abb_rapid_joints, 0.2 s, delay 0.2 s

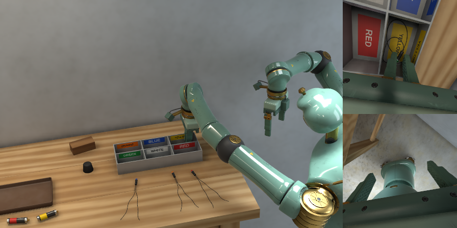R joints 150 34 -85 113 -96 124 -139, 450 -114 106, 0 0 -100, 0 -100 0, 110. L joints 132 -4 -94 33 139 -117 122, 734 36 35, 12 -1 -99, 70 -71 10, 14. Torso joints 67. Camera -179 1433 1174, 49 -70 -52, -83 -55 -5
T_ROB_R: MoveAbsJ [150.4,33.7,-85.1,113.3,-96.2,123.8,-139.0], vmax, fine, tool0;
T_ROB_R: g_MoveTo 110.0;
T_ROB_L: MoveAbsJ [132.5,-4.1,-93.5,33.4,138.9,-117.3,122.1], vmax, fine, tool0;
T_ROB_L: g_MoveTo 13.6;
Set_torso [67.0];

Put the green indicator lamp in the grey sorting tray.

T_ROB_R: MoveAbsJ [150.4,33.6,-85.1,113.3,-96.3,123.8,-138.9], vmax, fine, tool0;
T_ROB_L: MoveAbsJ [140.4,-1.3,-90.6,37.4,146.3,-126.1,129.7], vmax, fine, tool0;
T_ROB_L: g_MoveTo 53.6;
